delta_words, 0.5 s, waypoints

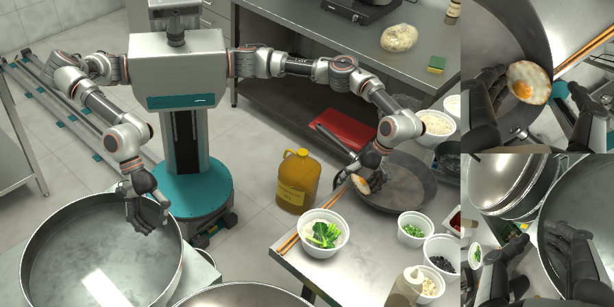R -192 953 723, 36 73 -58, -90 43 -1, 24, tips 0 -22 145, 23 20 147, 0 20 147, -23 20 147. L 414 1098 1001, -29 95 -5, -94 -30 -15, 103, tips 0 62 145, 23 -59 147, 0 -59 146, -23 -58 146. Base. Camera 1139, 0 69 72, 100 0 0

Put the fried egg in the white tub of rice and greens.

R right 0 open 1t500500500i500500500m500500500r500500500 L left 12 down 3 near 2 tipright 1 close 15t500493500i500509500m500510500r500510500 B500500500
